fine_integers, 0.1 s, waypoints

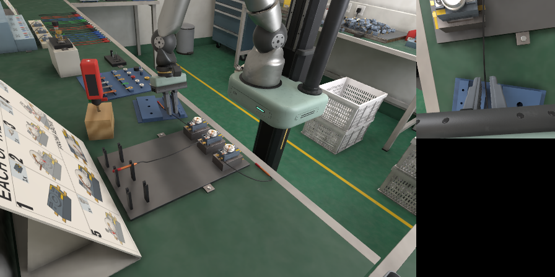R 399 -48 39, 1 26 -97, 100 -4 0, 13. Base. Camera 772 632 503, -50 -63 -60, -82 57 8
39898,-4831,3892,-21302,-20410,-2804,1317,0,0,0

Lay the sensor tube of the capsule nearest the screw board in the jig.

39850,-4553,3092,-21286,-20411,-2695,1399,-2,-28,0
